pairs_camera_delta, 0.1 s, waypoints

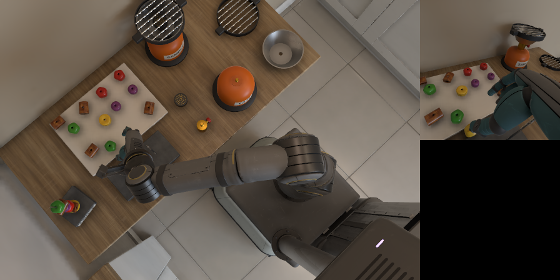R -226 13 942, -54 14 83, 19 -94 28, 33, tips 12 8 105, 12 70 105, 6 37 63. Base. Camera 1084, 0 -16 -99

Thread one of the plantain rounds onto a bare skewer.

position x=-7 y=-4 z=+26 rotation rx=-5.3 ry=+10.6 rz=+5.4 thumb thumb_x=+0 thumb_y=+0 thumb_z=+0 index index_x=+0 index_y=+0 index_z=+0 middle middle_x=+0 middle_y=+0 middle_z=+0 | base forward=+1 left=-1 turn_left=+0.0
